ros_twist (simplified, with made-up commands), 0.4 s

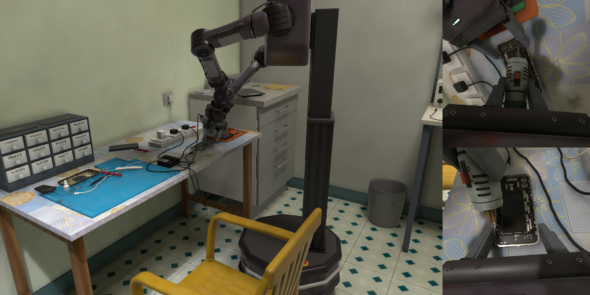R 450 -138 17, 19 69 -70, 96 -27 0, 76. L 435 -74 94, 37 -17 -92, -64 67 -38, 34. Base. Camera -81 1595 603, 25 -91 -33, -97 -26 -2

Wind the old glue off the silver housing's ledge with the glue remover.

right_twist: {linear: {x: 0.000, y: 0.000, z: 0.000}, angular: {x: 0.00, y: 0.00, z: 0.00}}
right_gripper: {position: 0.069}
left_twist: {linear: {x: -0.004, y: -0.001, z: -0.011}, angular: {x: 0.00, y: 0.00, z: 0.00}}
left_gripper: {position: 0.000}
cmd_vel: {linear: {x: 0.000, y: 0.000}, angular: {z: 0.000}}
